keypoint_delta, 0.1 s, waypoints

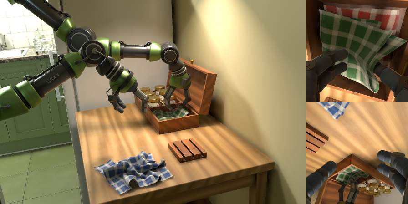R -94 352 969, 15 90 40, -93 0 36, 64, tips 0 -41 145, 12 39 146, -12 40 147. L 65 450 1213, -23 97 -7, 93 24 28, 28, tips 0 23 145, 12 -22 146, -12 -22 146. Base. Camera 522, -2 33 94, 100 7 0

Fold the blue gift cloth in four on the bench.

R500500501504500498495500500t500500500i500500500m500500500 L505485502513501503504503500t500499500i500501500m500501500 B500500500
